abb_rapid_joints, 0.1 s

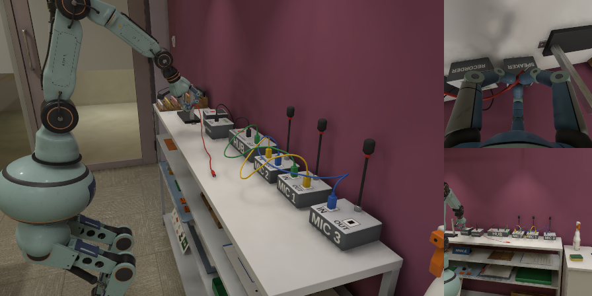R joints -10 -2 119 11 22 -58, 469 110 106, 48 19 -86, 43 80 42, 9, tips 0 -13 132, 10 5 132, -11 6 132. Torso joints 156. Base. Camera 175 -1228 424, 29 89 -35, 95 -31 0
MoveAbsJ [-10.3,-1.9,119.1,11.4,21.7,-57.6], vmax, fine, tool0;
g_MoveTo 8.9;
Set_thumb [0.0,-13.1,132.4];
Set_index [10.0,5.1,131.9];
Set_middle [-11.5,6.5,132.2];
Set_torso [156.3];
Set_base [0.0,0.0,0.0];

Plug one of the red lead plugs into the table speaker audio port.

MoveAbsJ [-13.2,-2.3,118.9,-4.6,19.6,-48.2], vmax, fine, tool0;
g_MoveTo 0.0;
Set_thumb [0.0,-9.5,130.2];
Set_index [10.2,5.2,132.3];
Set_middle [-7.5,2.6,129.2];
Set_base [0.0,0.1,0.0];
